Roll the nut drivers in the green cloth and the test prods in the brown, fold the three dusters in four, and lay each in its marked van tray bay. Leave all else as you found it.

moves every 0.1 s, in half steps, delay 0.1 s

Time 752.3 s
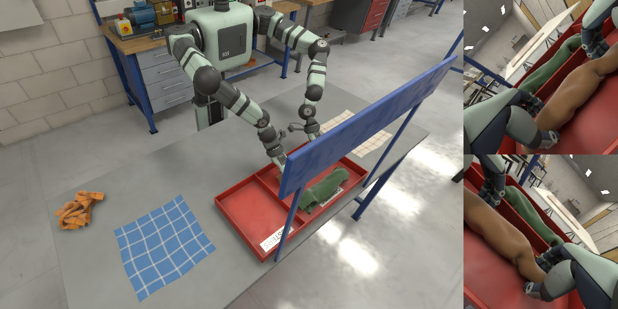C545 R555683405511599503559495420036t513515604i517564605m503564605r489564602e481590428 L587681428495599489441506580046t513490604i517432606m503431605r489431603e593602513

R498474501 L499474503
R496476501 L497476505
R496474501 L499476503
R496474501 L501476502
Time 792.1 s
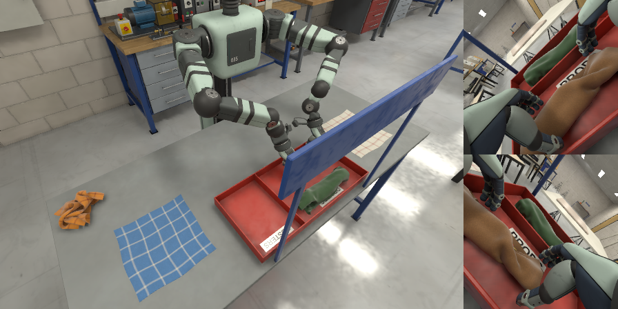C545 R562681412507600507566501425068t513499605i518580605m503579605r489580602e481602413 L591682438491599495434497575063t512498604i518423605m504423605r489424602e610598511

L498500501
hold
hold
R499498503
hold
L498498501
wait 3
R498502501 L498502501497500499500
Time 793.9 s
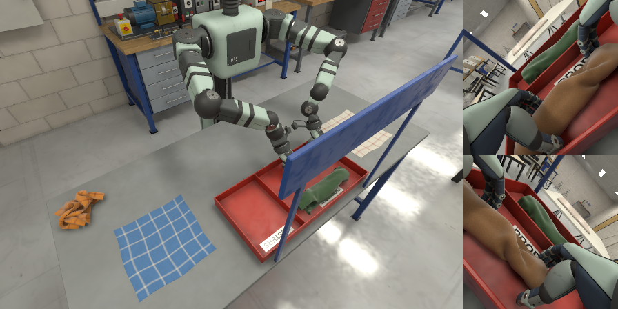C545 R562684412507599508566501425068t513499605i518580605m503579605r489580602e481603413 L591684437491599494434499575062t512498604i518423605m504423605r489424602e610600510

Ri500499500m500499500 Lt500497500i500501500m500501500
Rt500504500i500496500m500495500r500496500 Lt500494500i500505500m500505500r500504500
Ri500495500 Lt500493500
Rt500504500i500495500m500495500r500496500 Lt500494500i500505500m500505500r500504500
Rt500504500i500495500m500495500r500495500 Lt500494500i500505500m500505500r500504500
Rt500504500i500495500m500495500 Lt500495500i500505500m500505500r500505500
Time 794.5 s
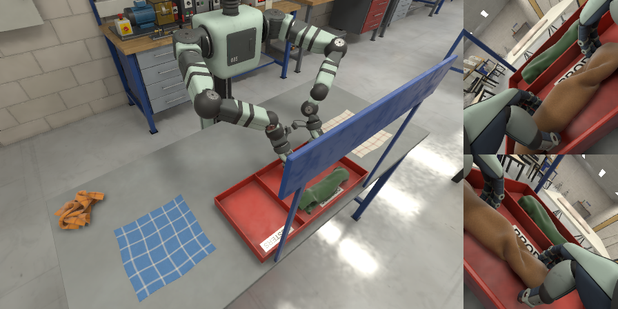C545 R562684412507599508566501425060t513503605i518575605m503575605r489577602e481603413 L592684437491599494434499575052t513492604i518428605m504428605r489427602e610600510

Rt500504500i500495500m500495500r500495500 Lt500495500i500505500m500505500
Rt500504500i500495500m500495500r500495500 Li500505500m500505500r500505500
Rt500504500i500495500m500495500r500495500 Lt500496500i500505500m500505500r500505500
Rt500504500i500495500m500495500r500495500 Lt500496500i500505500m500505500r500505500
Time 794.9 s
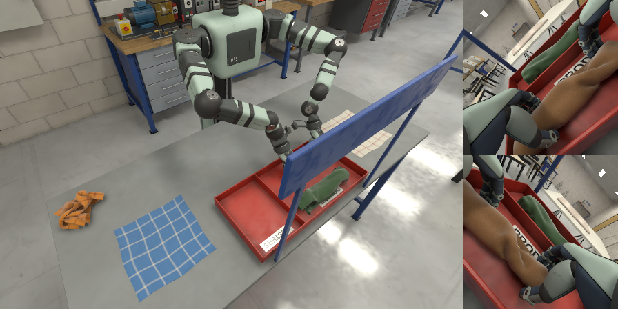C545 R562684412507599508566502425048t513507605i517568605m504568605r489570602e481603413 L591684437491599494434498575042t513488604i518433605m504434605r489433602e610600510

Rt500504500i500495500m500495500r500495500 Li500505500m500505500r500506500
Rt500504500i500495500m500495500r500495500 Lt500496500i500505500m500505500r500506500
Rt500504500i500495500m500496500r500495500 Lt500496500i500506500m500505500r500506500
Rt500504500i500495500m500496500r500495500 Lt500496500i500506500m499505500r500506500
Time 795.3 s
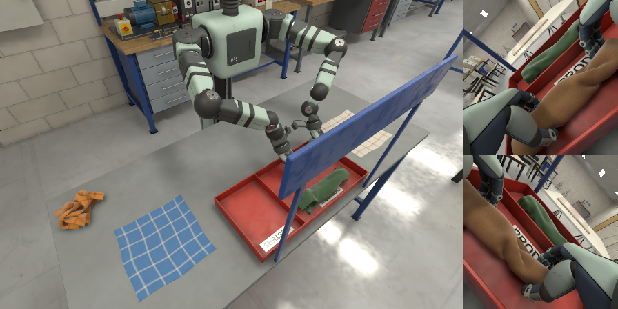C545 R562684412507599508566502425039t513511605i517563605m504563605r489565602e481603413 L591684437491599494434498575035t513486604i518437606m504439605r489439603e610600510

Rt500505500i500495500m500496500r500494500 Lt500495500i500506500m499505500r500506500
Rt500505500i500495500m500496500r500494500 Lt500495500i500507500m500505500r500506500
Rt500505500i500494500m500496500r500494500 Lt500494500i500507500m500505500r500506500
Rt499505500i500494500m500496500r500494500 Lt500498500i500508499m500506500r500506499
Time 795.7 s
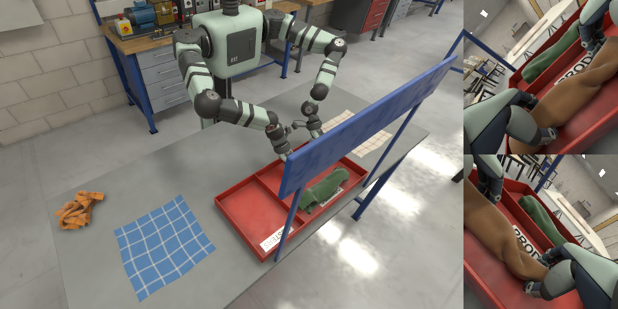C545 R562684412507599508566502425029t513516605i517557605m504558605r489558602e481603413 L591684437491599494434498575030t512485605i518442606m503444606r489446603e610600510

Rt499505500i500494500m500496500r500494500 Li500507499m500506500r500507499
Rt500505500i500494500m500496500r500494500 Li500503499m500506499r500506499
Rt500506500i500494500m500496500r500494500 Lm500506499r500506500
Rt500506499i500493499m500495500r500494500 Lm500506499r501506500
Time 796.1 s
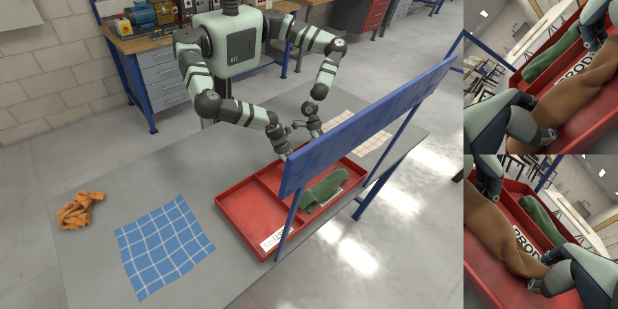C545 R562684412507599508566502425018t512522605i517551606m504554605r489551602e481603413 L591684437491599494434498575026t512487605i518447606m503450606r489452602e610600510

Rt500506499i500493499m500495500r500494500 Lm500506500r501506500
Rt500506500i500494499m500495500r500494500 Lm500506500r500507499
Ri500495499m500495500r500494499 Lm500507499r500506499
Rt500505500i500494499m500495500r500494499 Lm501508499
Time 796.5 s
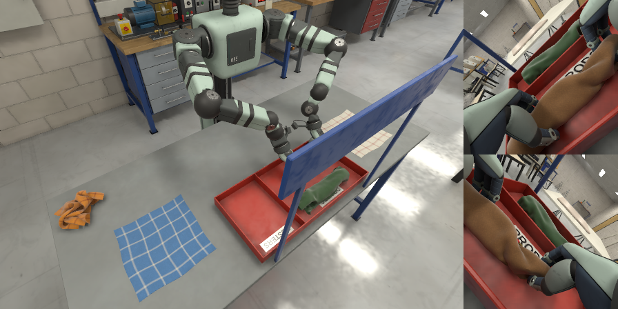C545 R562684412507599508566502425007t513527605i518545606m504548605r489544603e481603413 L592684437491599494434499575025t513488605i518447605m503455606r489457603e610600510

Rt500507500m500495500 Lt500488499i500503499m501503498r501500499
Rt500508499i500494498m500495500 Lt500482497i500506498m501504497
Rt500504499i500497499m500494500 Lt501478496i499508497m500505496
Rt500508498i499497499m500498499 Li499508498
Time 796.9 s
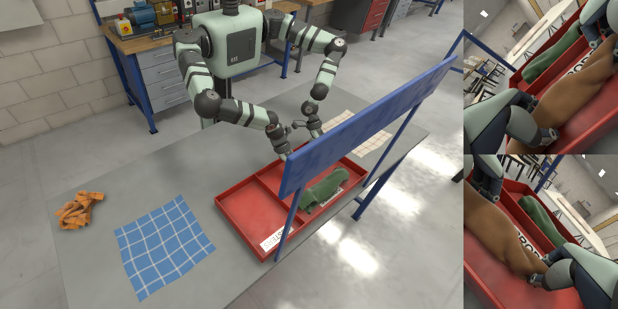C545 R562684412507599508566501425002t512528606i519543606m503543606r489538602e481603413 L591684438491599494434498575022t513487605i518449605m503456606r489458603e610600510

Rt501514496i498494498m500497498
Rt501519494i498491496m500497497 Li500505499
Rt501519493i499490496m500495497 Lr500502499
Lt500482496
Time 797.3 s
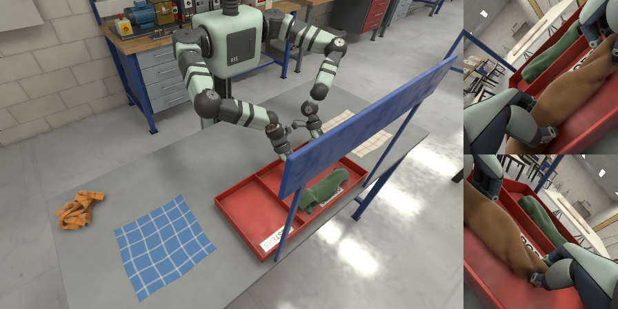C545 R562684412507599508566502425001t512530606i517544606m503543606r489538602e481603413 L591684437491599494434498575018t514484605i517451604m502456606r489457603e610600510

Rt502518494 Li500506498m502507497r500503499
hold
Lm501508497
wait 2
Lt500481496
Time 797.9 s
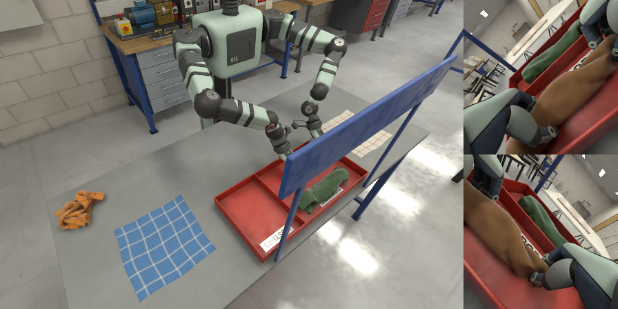C545 R562684412507599508566502425001t513530606i519544606m503543606r489538602e481603413 L591684437491599494434499575018t514484605i518451604m502456607r489458603e610600510

L499500503
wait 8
R498498501i498489496 L498498501
R498490501 L498492501
R497482499 L497484499
R497478499 L497478497i500507498r501503499
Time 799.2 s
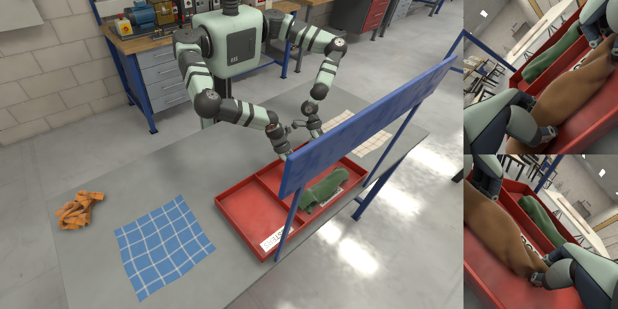C545 R562683412507599508566502425001t512530606i518543606m503543606r489538602e481602413 L591684438491599494434498575018t514484605i518451604m502456607r489458603e610600510

R497478499 L497476497
R497478499 L495476497e503498501
R499478498 L497476497m502508496e499496498
R499478498 L497478497
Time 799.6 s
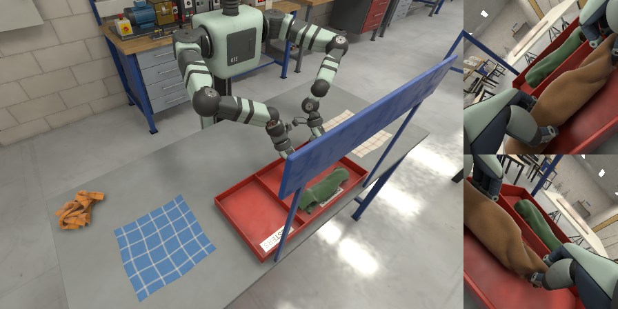C545 R562678411507599508566501425001t512530606i517543606m503543606r489538602e480599412 L591679437491599494434498575018t514484605i518451605m502456607r489458603e610598510

R497480499 L497480497
L497486499
R498494501
hold
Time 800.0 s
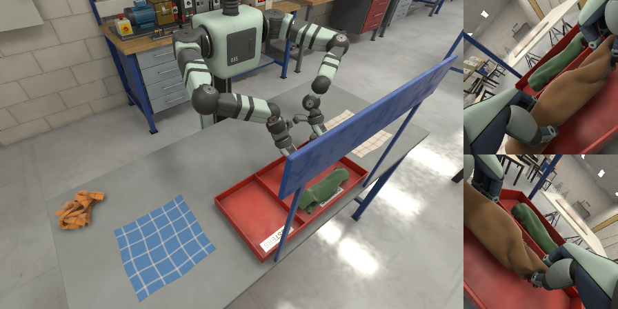C545 R562675411507599508566502425001t512530606i517543606m503543606r489538602e480598412 L591675436491599494434499575018t514484605i518452605m504456607r489458603e610596510

hold
hold
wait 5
R493490504 L493490504
R489480506 L489480506
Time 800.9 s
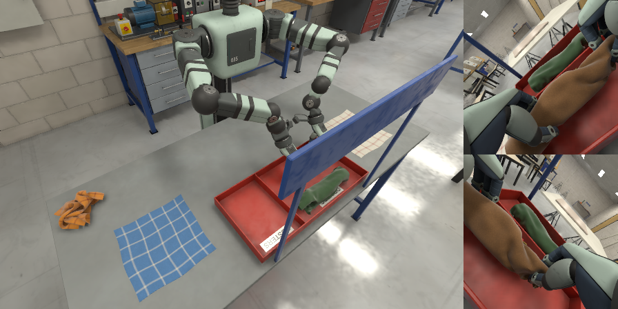C545 R562675411507599508566502425001t512530606i517543606m503543606r489538602e480597412 L591675436491599494434498575018t514484605i518452605m504456607r489458603e610596509

R487474506500502500500e490494495 L489474504498502501500
R485476507 L489474506
R487478506 L489476506500502500500
R486476509500502500500 L485478507
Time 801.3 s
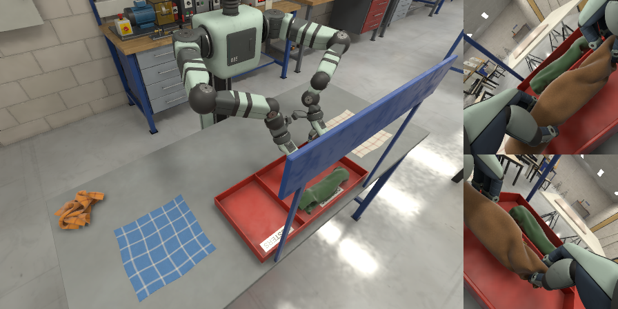C545 R560671412507599508565502424001t512530606i517543606m503543606r489538602e478596411 L589671437491599494434499576018t514484605i518452605m504456607r489458603e611594510

R469484521500504500500 L471484516500504500500
R451494531500504500500 L456494525500506500500
R443498533500506500500 L448498527500506500500e490510489
R442498534500506500500 L446498528502506499500e488512483
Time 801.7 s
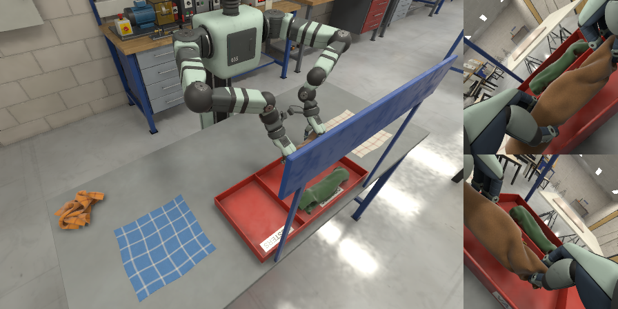C545 R552668416507599508563501423001t512530606i517543606m503543606r489538602e473594409 L582668440491599494437499578018t515484605i518452605m504456607r489458603e610593508

R443500533500506500500 L448498527500506500500
R444500535501506502500 L448498527500506500500
R446500534501504502500e483504499 L449500529500506500500e481492468
R449498531500504500500e487500500 L452498528500504500500e478482465
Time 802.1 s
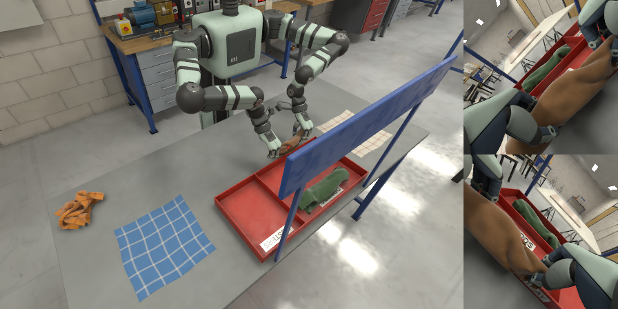C545 R541668422507599508560502420001t512530606i517543606m503543606r489538602e469594409 L572668445491599495440499580018t515484605i518452605m504456607r489458603e608594505

R467498521500504500500e497494499 L468498519e483488474
R488498508
hold
hold
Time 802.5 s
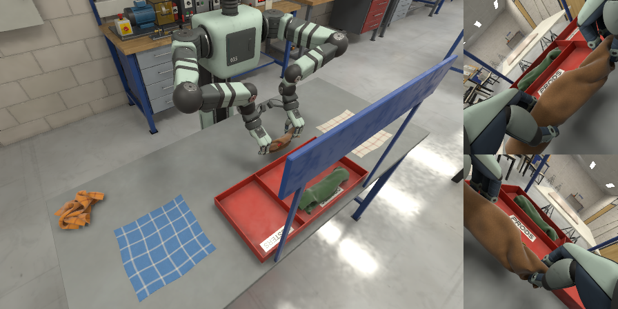C545 R534668426508599508558502418001t512530606i517543606m503543606r489538602e468594408 L565668449491599495442499581018t515484605i518452605m504456607r489458603e605591499

hold
hold
R499498504
hold
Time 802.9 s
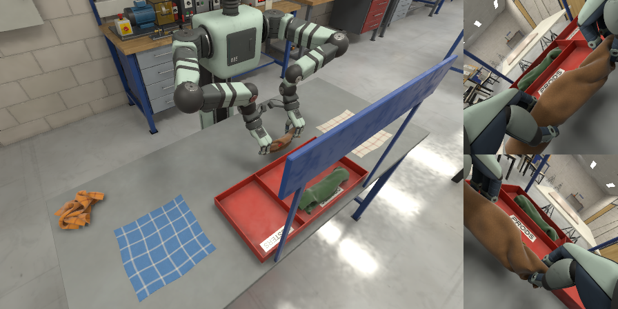C545 R534668426507599508558502419001t512530606i517543606m503543606r489538602e468594409 L566668449491599495442499581018t515484605i518452605m504456607r489458603e605591499

hold
hold
B496500500
B486500500
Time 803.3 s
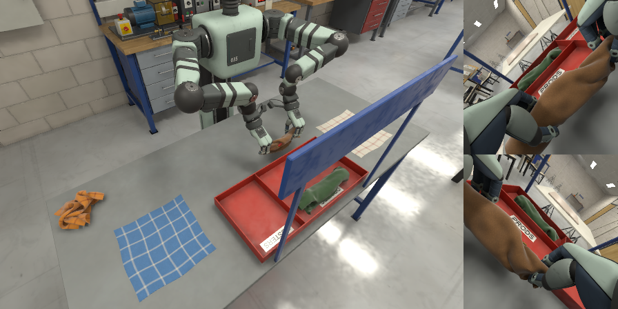C545 R534668426507599508558502419001t512530606i517543606m503543606r489538602e468594409 L566668449491599495442499581018t515484605i518452605m504456607r489458603e605591499

B471500499
B457500499
R492492513497500499500 B448500499
B444500499
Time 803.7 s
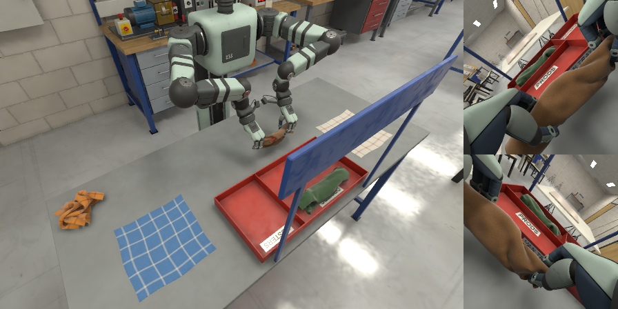C545 R526668438507599508558502418001t512530606i517543606m503543606r489538602e462594418 L558668460490599495442498581018t515484605i518452605m504456607r489458603e598591508

B444500499
L503502497500500500500 B450500499
B460500499
B474500500
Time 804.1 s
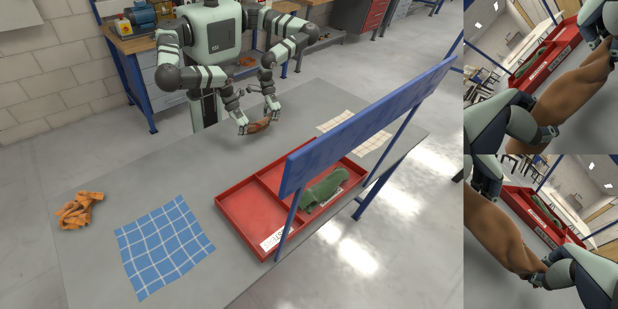C545 R512667457508599507558501418001t512530606i517543606m503543606r489538602e448594438 L543668480491599494442499582018t515484605i518452605m504456607r489458603e584592528

B487500500
hold
hold
hold
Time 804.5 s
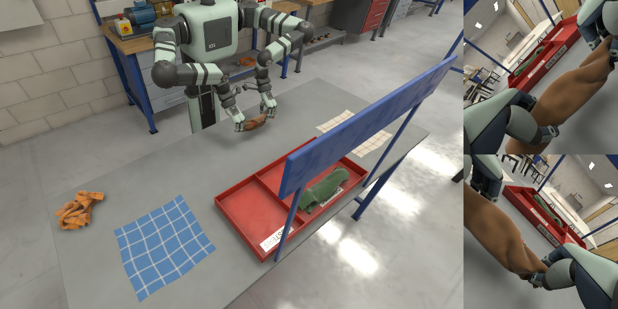C545 R509668461508599507557502418001t512530606i517543606m503543606r489538602e443594443 L541668483491599495442499582018t515484605i518452605m504456607r489458603e580592534

hold
hold
hold
hold
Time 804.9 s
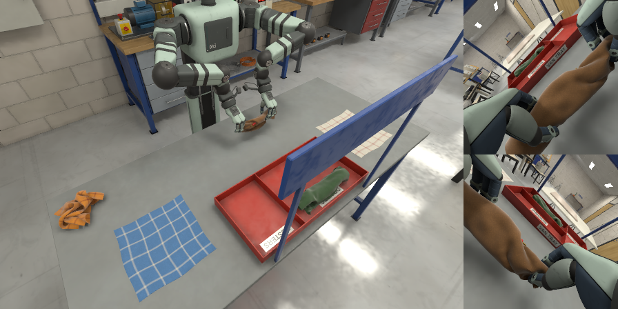C545 R509668461508599507557501418001t512530606i517543606m503543606r489538602e443594443 L541668483491599494442499582018t515484605i518452605m504456607r489458603e580591533

hold
L500500500
L499498503
hold
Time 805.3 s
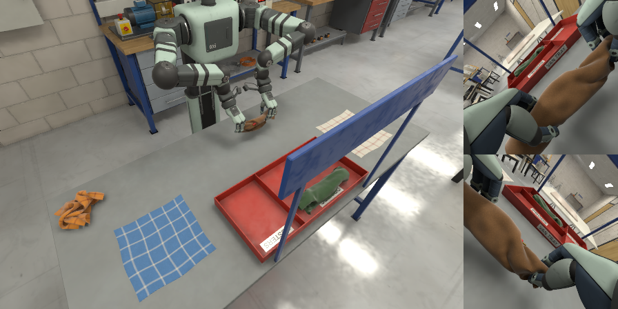C545 R510668461507599507557502418001t512530606i517543606m503543606r489538602e443594443 L541668483491599495442499582018t515484605i518452605m504456607r489458603e580592533

R497502505 L497502503
R497516505 L497516503e499498496
R497528505 L497526505e494498496
R497532503 L497528503
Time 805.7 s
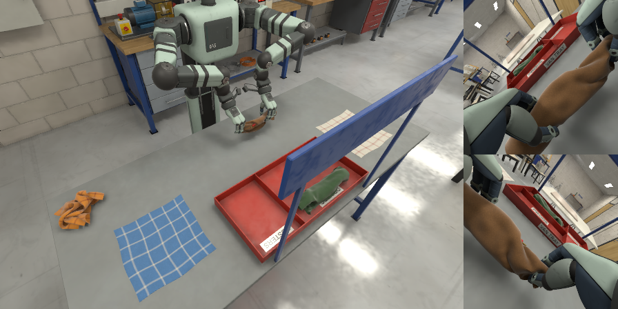C545 R509670461507599507557502418001t512530606i517543606m503543606r489538602e443595443 L541671483491599495442499582018t515484605i518452605m504456607r489458603e580592533

R497530503497500499500 L496530506
R496530506 L496530506497500499500
R496528508 L497528505
R499522504 L499522503
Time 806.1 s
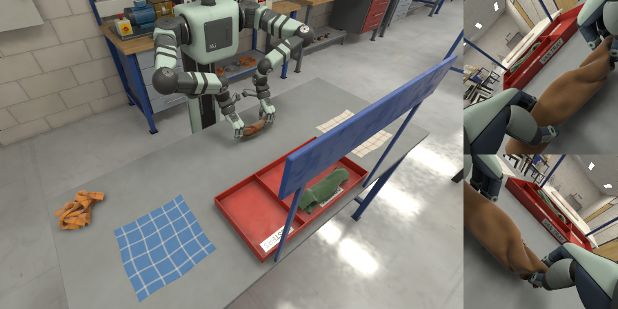C545 R509678462508599506557501418001t512530606i517543606m503543606r489538602e442600444 L540678484491599494443500582018t515484605i518452605m504456607r489458603e579596533

R499518503 L499518503
R499516503 L499516503
R499512503 L499512503
R498506501 L499506503
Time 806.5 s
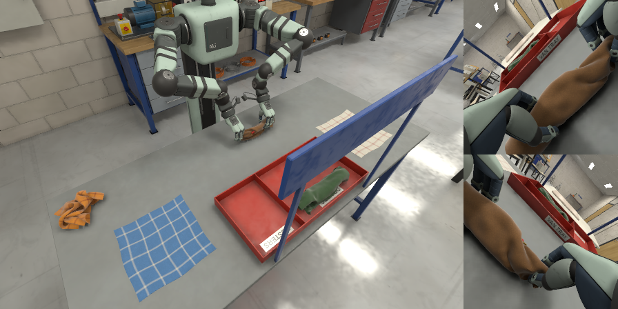C545 R509682462508599506557501418001t512530606i517543606m503543606r489538602e441602444 L540682484491599494442500582018t515484605i518452605m504456607r489458603e579597533

hold
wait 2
R501500504 L499500503
R501504504e496510501 L499504503
R499506504 L499506503
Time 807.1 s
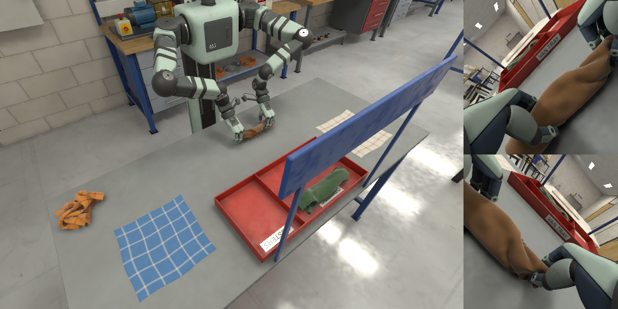C545 R509682462508599506557501418001t512530606i517543606m503543606r489538602e441602445 L540683484491599494443500582018t515484605i518452605m504456607r489458603e579598534

R499506503 L496506501
R499506503 L496504501
R499506503 L499504503
L501504502
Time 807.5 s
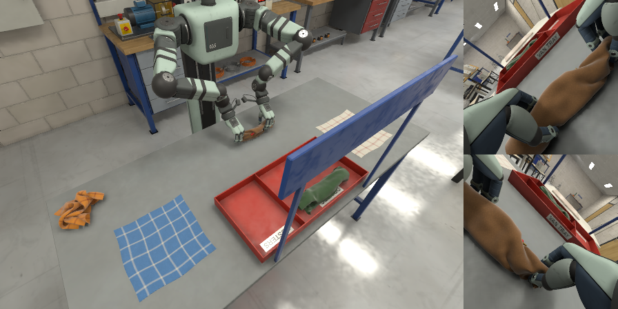C545 R509684462508599506557501418001t512530606i517543606m503543606r489538602e440604445 L540685484491599494443500582018t515484605i518452605m504456607r489458603e579599534

R501500502502500499500
L499500503
R499498503500500500500 L499498503
hold
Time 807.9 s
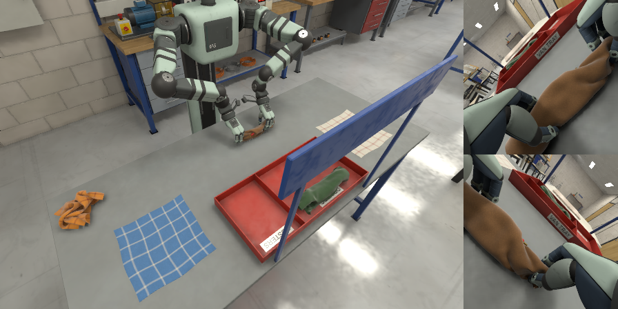C545 R509685462508599507557501418001t512530606i517543606m503543606r489538602e440604445 L540685484491599494442500582018t515484605i518452605m504456607r489458603e579599534

hold
hold
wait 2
Rt502517494i499491496m501496498r500502501 Li499505499m500507497r500502500
Rt501503499i500504501m500508501r499509502 L499498503t498491499i499495501m499494500r499491502
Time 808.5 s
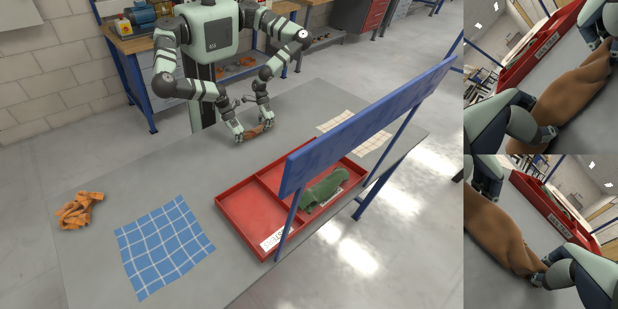C545 R509685462508599507557501418001t512530606i517543606m503543606r489538602e440604445 L540685484491599494443500582018t515484605i518452605m504456607r489458603e579599534

Rt501482500i501524502m500525501r497529503 Lt498507501i500479502m499478501r499475502
Rt501471499i501536500m500533500r500537500 Lt498516500i500473500m499470499r499467499
Rt501470499i500532498m501526499r499529498 Lt499519499i500475499m500475498r501476498
Rt500482498i500519497m501515498r502515498 Lt500512499i500487498m500487498r502488498
